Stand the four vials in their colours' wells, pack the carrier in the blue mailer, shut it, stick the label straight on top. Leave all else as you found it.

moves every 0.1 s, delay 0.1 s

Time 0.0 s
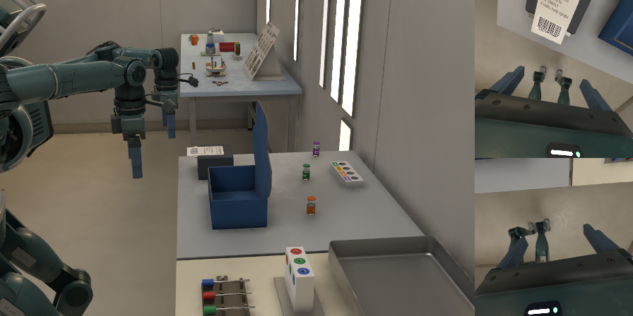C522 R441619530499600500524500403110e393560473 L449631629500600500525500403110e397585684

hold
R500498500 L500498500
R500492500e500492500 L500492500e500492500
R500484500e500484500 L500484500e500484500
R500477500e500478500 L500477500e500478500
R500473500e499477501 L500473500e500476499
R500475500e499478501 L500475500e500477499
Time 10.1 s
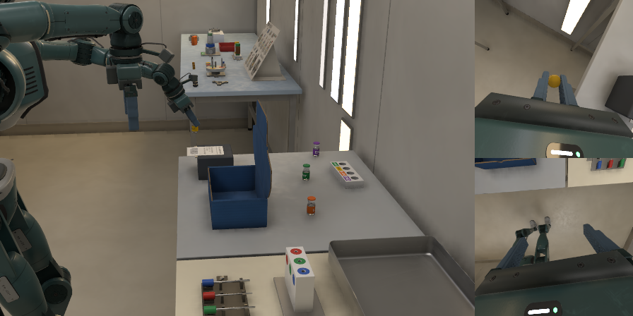C522 R441591530499600500524500403110e393532473 L463649706547586517533500406021e365584712

L464491539499511501500
L464490539500511501500
L464490539500512500500
L463490540500512500500
L463490540500512500500
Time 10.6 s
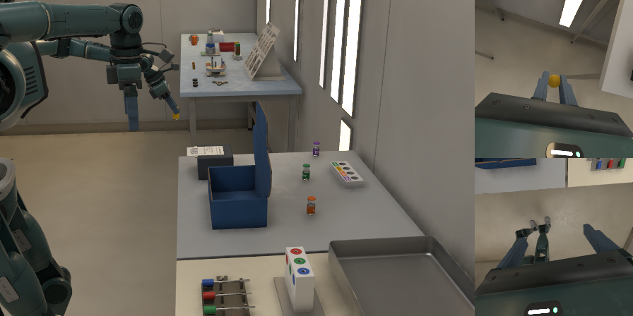C522 R441591530499600500524500403110e393532473 L444644727550587506512500401021e343580719

L463490539500512500500
L463489540500512500500
L463489540501512500500
L465490538501511500500
L468491534500510500500
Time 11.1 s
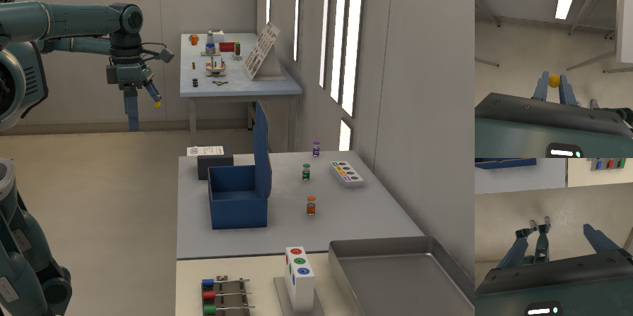C522 R441591530499600500524500403110e393532473 L425638749550586495491500400021e330576720

L474493527500509500500
L482495519500506500500
L491498510
L497499504
hold
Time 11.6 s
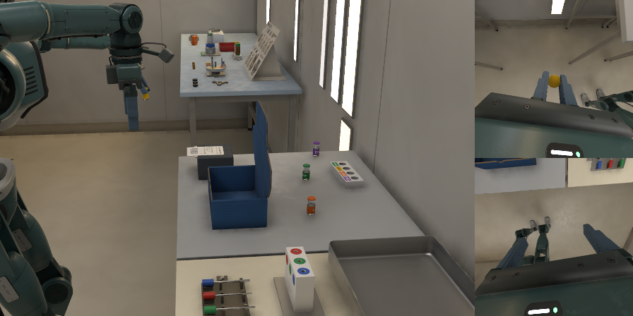C522 R441591530499600500524500403110e393532473 L413635761549586489479500402021e328576720

hold
hold
L500500500500501500500 B502501495
B507503486
B512505475
B517506464
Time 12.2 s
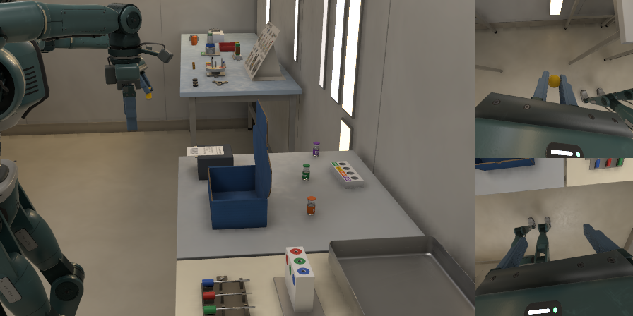C522 R441591528500600500522500402110e392532472 L418634761549586487476500403021e331576721

B521508455
B525509446
B529510439
B532511432
B535512427
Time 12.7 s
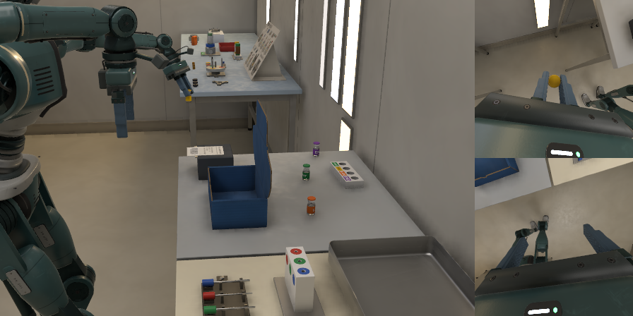C522 R440591516500600500503500400110e382532471 L462635749545586478458500409021e366576726

B537513422
B538513419
B539513418
B539513417
L500500499 B539513418
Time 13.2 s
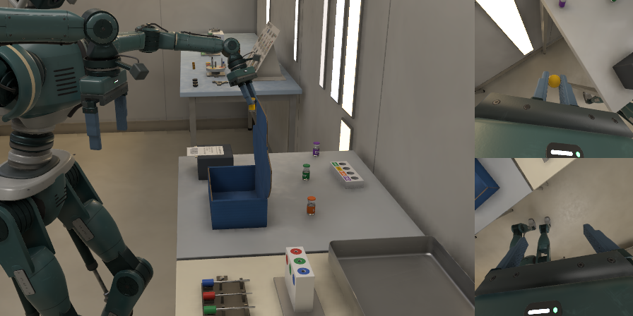C522 R434591499500600500474500403110e366532472 L522635715537586466433500425021e422576721

B537512421
B536512425
B533511430
B530510436
B526509444
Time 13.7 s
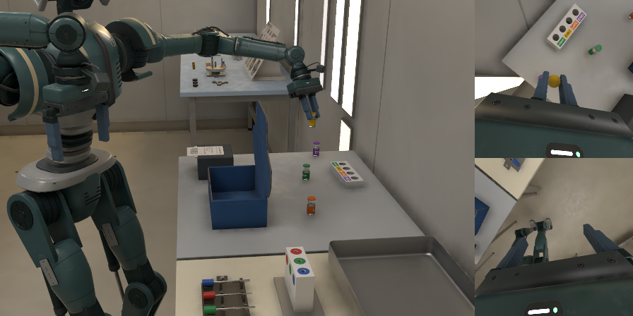C522 R425591484500600500449500414110e351532477 L568635668526587457416499446021e475576701

B522508452
B518507463
B513505472
B508504482
hold
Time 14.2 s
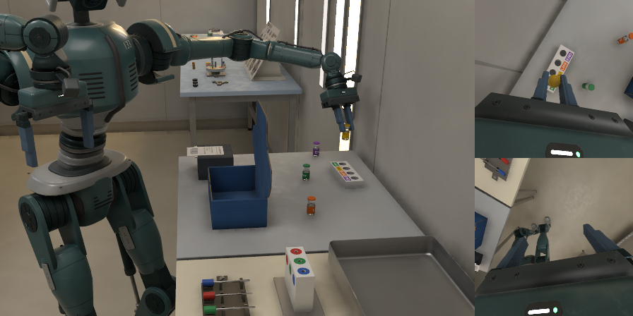C522 R418591477500600501437500423110e343532482 L586635639520587454409500459021e502576683

hold
hold
hold
hold
hold
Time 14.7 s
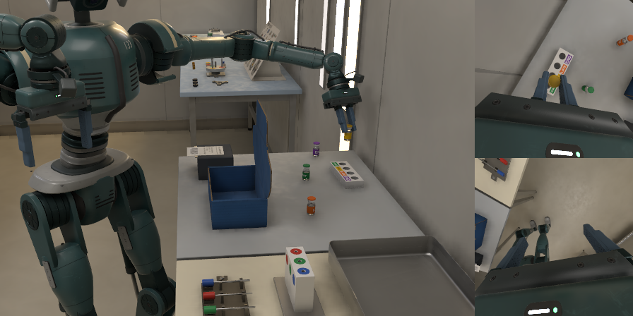C522 R417591477500600500436500423110e343532483 L587635638520586454408500460021e504576681

hold
L500506498503503501500
L500512496506507502500
L500518493508511502500
L501522493510514502500
L501527492511514503500
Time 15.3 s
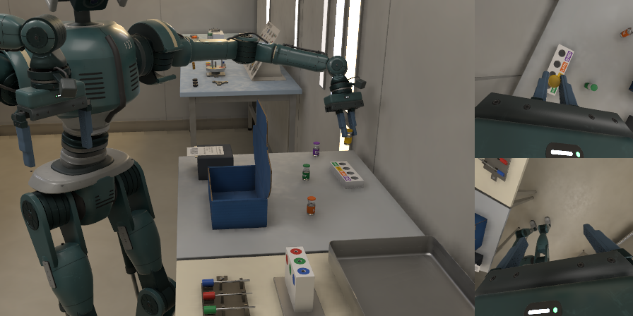C522 R417591477500600500436500423110e343532483 L587639636514590458405500468021e507578677

L501530493510512503500
L501529496507508502500
L500524499
L500513500
hold
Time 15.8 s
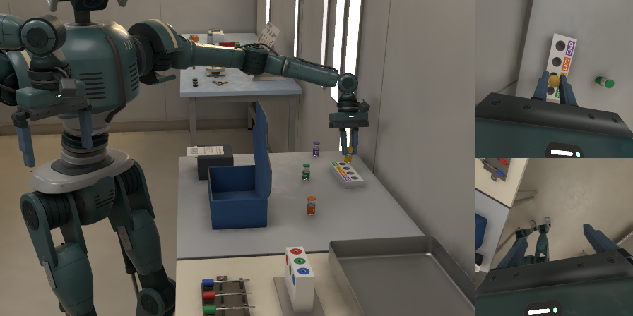C522 R417591477500600500436500423110e343532483 L587653634504595470401500486021e513584665

L500500500
hold
hold
L499502499
L498504498499500500500
L497505498
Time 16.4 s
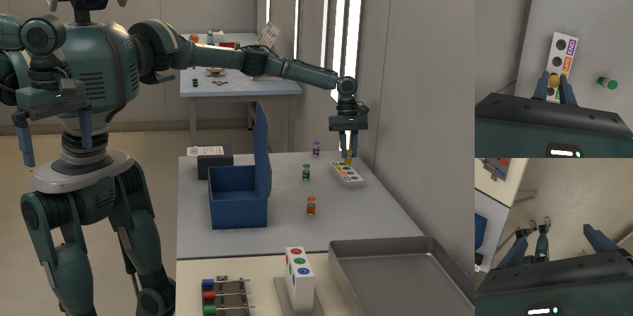C522 R417591477500600500436500423110e343532483 L587655634504595470401500485021e513584665

L498504499
L499504499
L501503498
L501502496499500499500
L500501498495500499500
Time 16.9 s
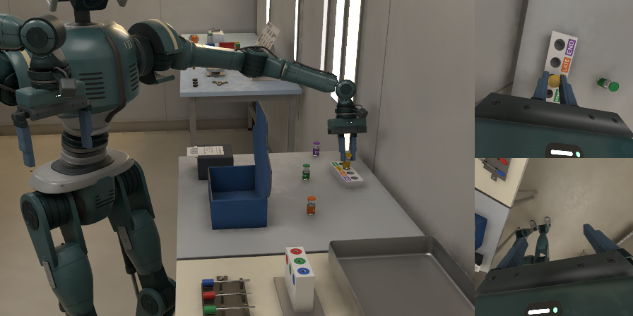C522 R417591477500600500436500423110e343532483 L586657633504595469401500485021e513585665

L499500502491500499500
L500500504489500498500
L500501503489500498500
L500501503490500498500
L500502502493500499500
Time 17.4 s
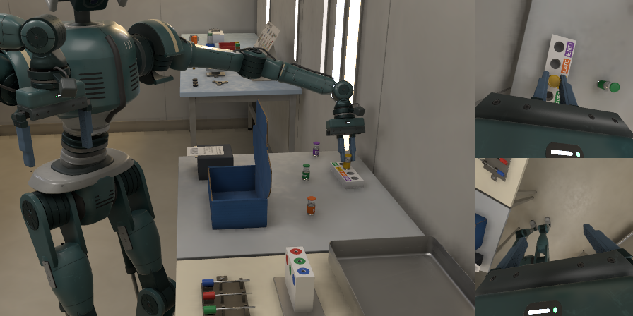C522 R417591477500600500436500423110e343532483 L586657633507589455401500486021e511587667

L500504502
L499506500
L500506500
L500506500
L500506500
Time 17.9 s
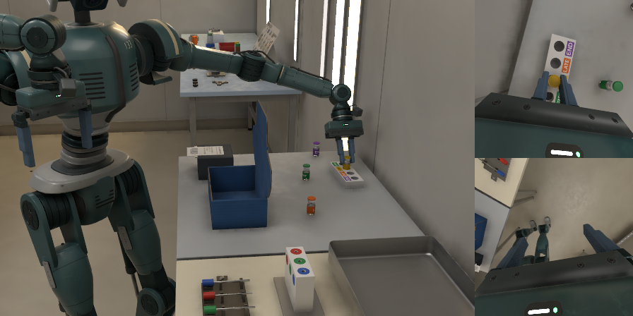C522 R417591477500600500436500423110e343532483 L586660634507586450401500486021e511589667

L500504500
L500502500
hold
hold
hold
L500500500500500500512
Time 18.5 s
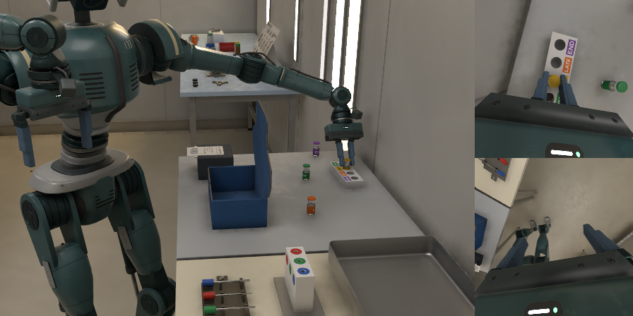C522 R417591477500600500436500423110e343532483 L586661634507586450401500486021e511590666

hold
hold
hold
L500493500
L499481500
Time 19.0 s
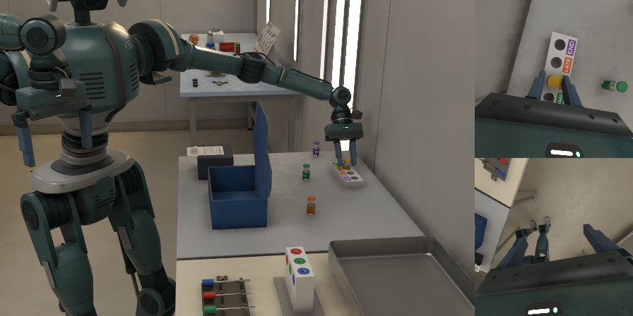C522 R417591477500600500436500423110e343532483 L586661634507586450401500486033e511590666

L491475498501500500511
L478479494503500500500
L466485491506500501500
L456489488507500502500
L450492485507500502500
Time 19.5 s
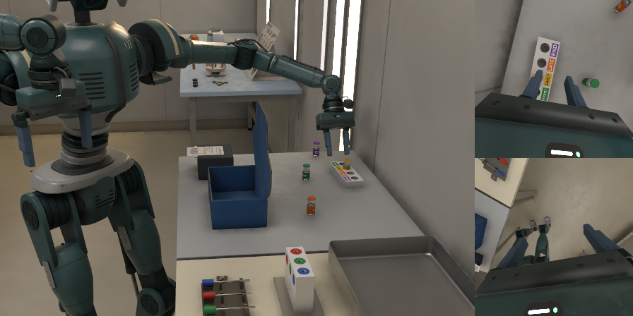C522 R417591477500600500436500423110e343532483 L576651631507589456401501485044e505582679

L449494485507501502500
L454497487507501502500
L468506491505500501500
L485514495502500501500
L495512498
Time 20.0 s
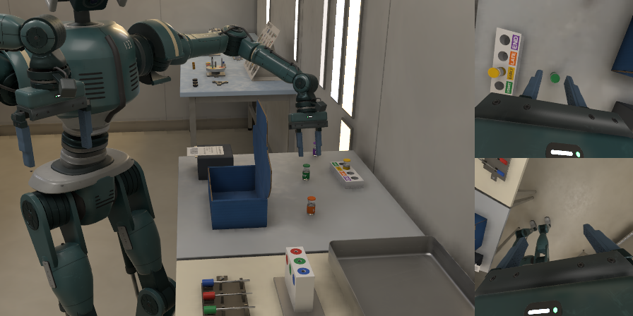C522 R417591477500600500436500423110e343532483 L555651626506594466401501485044e497573689

hold
hold
hold
L500511501500500500490
L499522502
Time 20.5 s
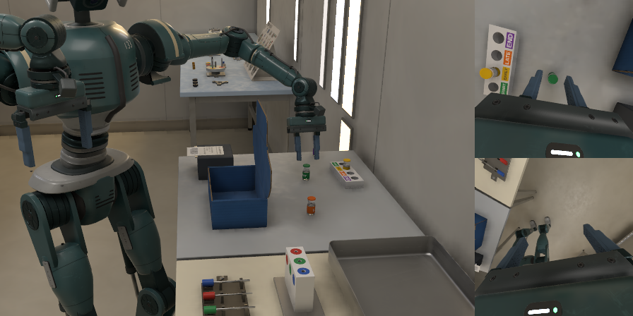C522 R417591477500600500436500423110e343532483 L554653625505594466401500485044e497573689

L497526502
L498521502
L499512502
hold
hold
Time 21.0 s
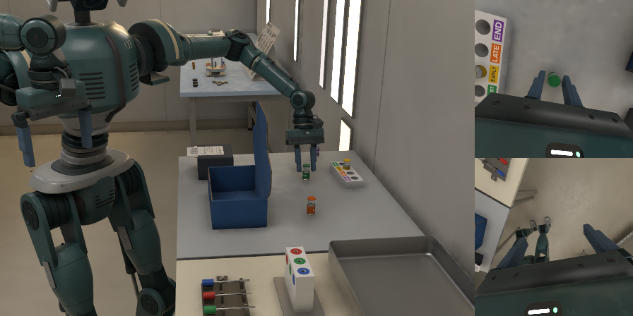C522 R417591477500600500436500423110e343532483 L553663626505594466401500485034e499576687

L500499499500500500481
hold
L500500500
hold
hold
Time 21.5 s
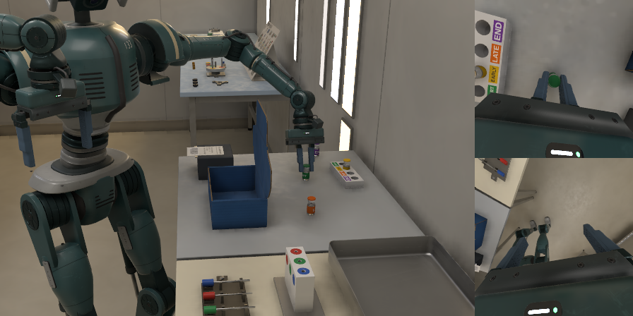C522 R417591477500600500436500423110e343532483 L553663626505594466401500485021e499576687

L500500500501500500493
hold
L500500500500500500504
hold
hold
hold
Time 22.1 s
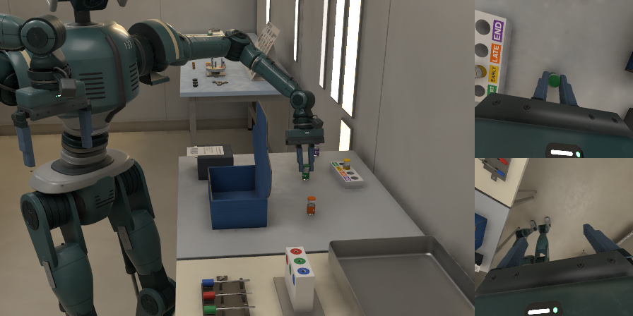C522 R417591477500600500436500423110e343532483 L553663626505594466401500485021e499576687

L502489501
L506477503502500500500
L514467508504500500500
L522464513506500501500
L531467517507500502500
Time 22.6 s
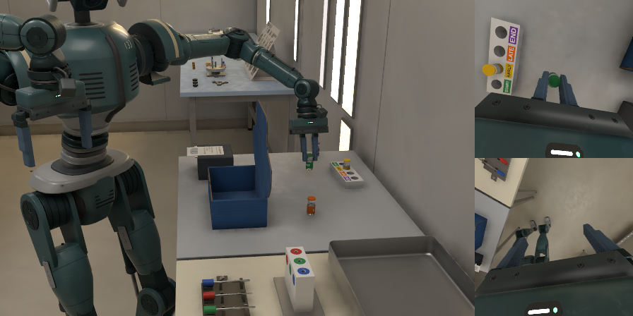C522 R417591477500600500436500423110e343532483 L557653629505595470401501485021e498574688

L538475520507500502500e515506485
L542488522507500501500
L545500523507500500500
L540514522507500500500
L533522518506500500500
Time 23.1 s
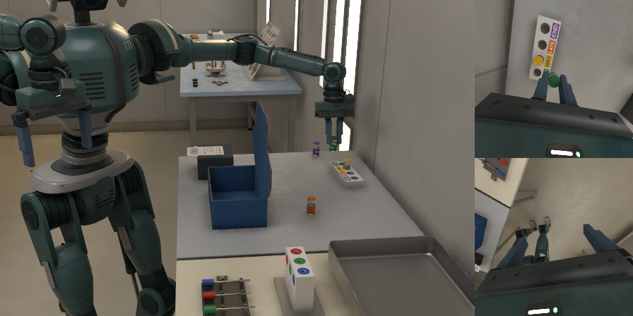C522 R417591477500600500436500423110e343532483 L578645639502598482401499486021e506578678

L519524511504500500500
L508521504
L502513501
L500506500
hold
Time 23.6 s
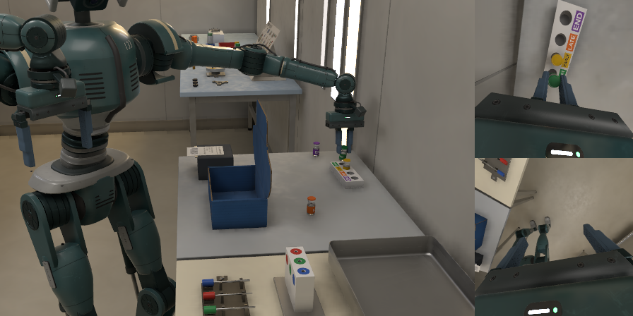C522 R417591477500600500436500423110e343532483 L585654643502599486401500486021e512584667

hold
hold
L500502500
L500504501501500500500
L500506500
L500505500
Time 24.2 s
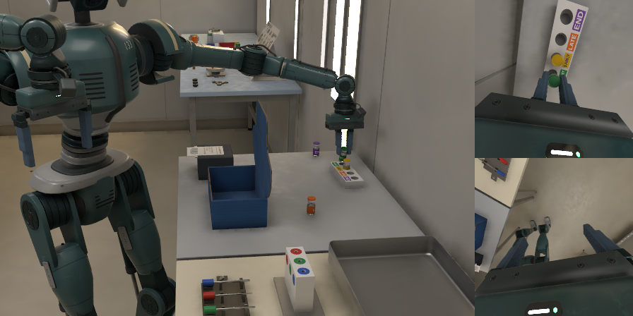C522 R417591477500600500436500423110e343532483 L585656643502599487401500486021e512585667

L501504499
L501502497
L500502497498500500500
L500501499493500499500
L500501502490500498500
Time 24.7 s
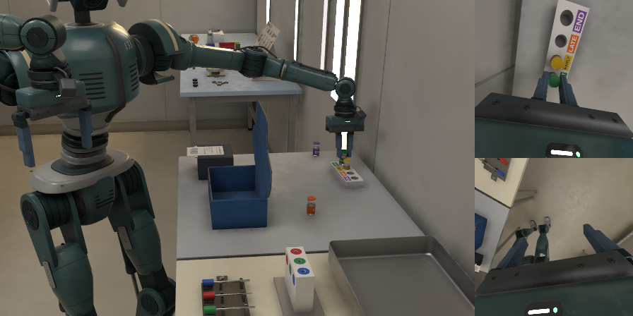C522 R417591477500600500436500423110e343532483 L585657642502599485401500485021e512586666

L500501504489500498500
L500501503490500499500
L499501503491500499500
L499503502494500499500
L500504501
